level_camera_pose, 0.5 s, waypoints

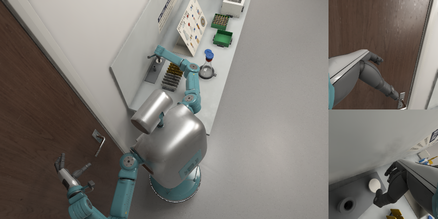R -113 1401 1173, 1 100 -1, -9 1 100, 31, tips 15 15 109, 16 79 109, 6 43 74. L -431 934 228, 3 56 83, 90 34 -26, 96, tips 15 12 123, 21 -106 124, 4 -106 125. Base. Camera 2262, -4 89 45, 100 5 0
R472850543501600499491501600031t500500500i500500500m500500500 L392733307503556583590534474096t500500500i500500500m500500500 B500500500

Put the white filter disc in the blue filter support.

R472861543500600500491500600032 L392734307
